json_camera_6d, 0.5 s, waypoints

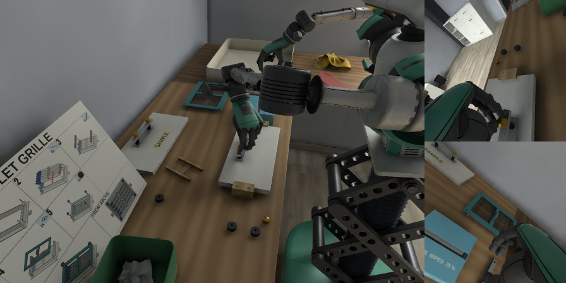R 231 -284 1247, 0 81 58, -97 -15 20, 34, tips 14 23 124, 24 71 126, 7 72 126, -10 40 66, -21 39 60. L 92 13 957, 1 82 57, -38 -53 76, 0, tips 7 -45 120, 24 -56 126, 4 -54 124, -10 -43 56, -22 -41 51. Camera 638, 0 -82 -57
{"right": {"position": [0.231, -0.284, 1.247], "rotation": [-0.255, 0.560, -0.788, -0.967, -0.151, 0.205], "gripper": 0.034, "thumb": [0.014, 0.023, 0.124], "index": [0.024, 0.071, 0.126], "middle": [0.007, 0.072, 0.126], "ring": [-0.010, 0.040, 0.066], "little": [-0.021, 0.039, 0.060]}, "left": {"position": [0.092, 0.013, 0.957], "rotation": [-0.925, 0.223, -0.307, -0.379, -0.528, 0.760], "gripper": 0.000, "thumb": [0.007, -0.045, 0.120], "index": [0.024, -0.056, 0.126], "middle": [0.004, -0.054, 0.124], "ring": [-0.010, -0.043, 0.056], "little": [-0.022, -0.041, 0.051]}}

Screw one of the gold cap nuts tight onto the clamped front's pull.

{"right": {"position": [0.230, -0.283, 1.248], "rotation": [-0.255, 0.560, -0.788, -0.967, -0.150, 0.206], "gripper": 0.034, "thumb": [0.015, 0.022, 0.124], "index": [0.024, 0.071, 0.126], "middle": [0.007, 0.072, 0.126], "ring": [-0.010, 0.040, 0.066], "little": [-0.021, 0.039, 0.060]}, "left": {"position": [0.087, 0.014, 0.959], "rotation": [-0.919, 0.226, -0.322, -0.394, -0.530, 0.751], "gripper": 0.031, "thumb": [0.019, -0.020, 0.125], "index": [0.024, -0.067, 0.125], "middle": [0.006, -0.066, 0.125], "ring": [-0.010, -0.040, 0.065], "little": [-0.021, -0.039, 0.059]}}
